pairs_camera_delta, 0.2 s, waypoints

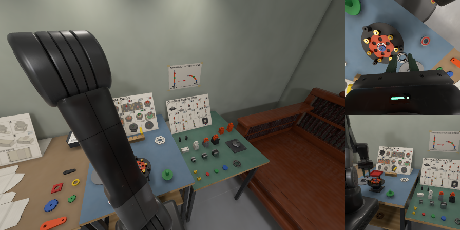R -245 270 664, -1 81 58, -57 47 -67, 29. Base. Camera 740, 0 -81 -58

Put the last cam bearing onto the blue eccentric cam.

position x=+37 y=-18 z=+21 rotation rx=+0.5 ry=+3.3 rz=+2.3 grip=-29 | base forward=+0 left=+0 turn_left=+0.0
